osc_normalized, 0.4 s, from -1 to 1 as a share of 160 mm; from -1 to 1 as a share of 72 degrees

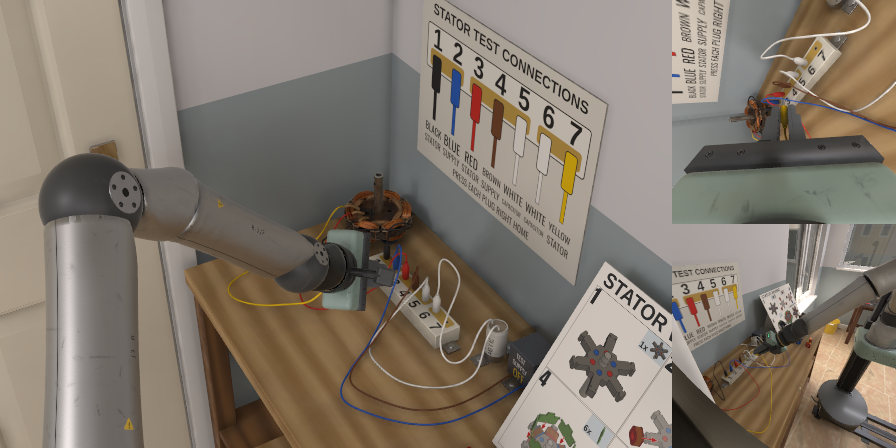R 474 -528 933, 32 -72 -62, -55 39 -74, 10. Camera -467 28 1859, 71 -37 -60, -47 -88 -2

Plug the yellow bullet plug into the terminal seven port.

[-0.200, -0.150, 0.037, 0.195, -0.244, -0.114, 0.99]
